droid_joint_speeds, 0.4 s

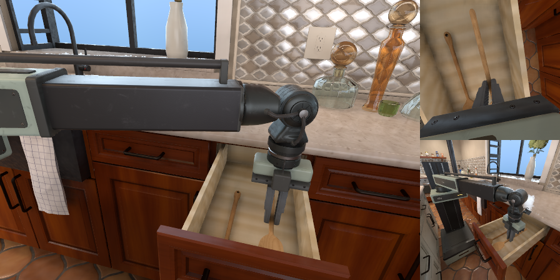R joints -17 284 0 -90 -73, 816 241 821, 0 0 -100, 100 0 0, 10. Torso joints 578. Camera 771 -211 1201, -20 88 -42, 97 24 4

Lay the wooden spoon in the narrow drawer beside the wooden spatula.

[0.00, 0.000, 0.00, 0.00, 0.00, 1.00, -0.100]
